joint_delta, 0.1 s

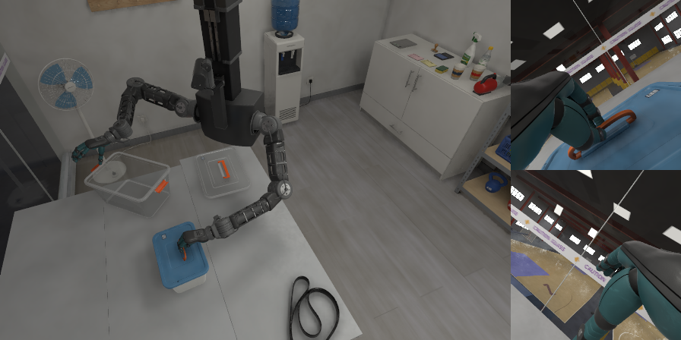R joints 33 102 -33 128 18 -56 88, 544 -493 1191, 60 -30 -74, 67 -30 67, 96, tips 15 -12 123, 21 106 124, 4 106 125, -13 107 122. L joints 35 25 -38 81 85 -32 -46, 662 47 930, 37 -49 -79, -50 61 -61, 1, tips 15 -36 124, 20 -53 125, 4 -52 125, -12 -51 121. Torso joints 359. Base. Camera 1238 679 2159, -66 -29 -70, -38 93 -3

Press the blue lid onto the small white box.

R500499501500500500499500t500500500i500500500m500500500r500500500 L501502500501498498504499t499481492i500511495m500507496r500502499 B500500500
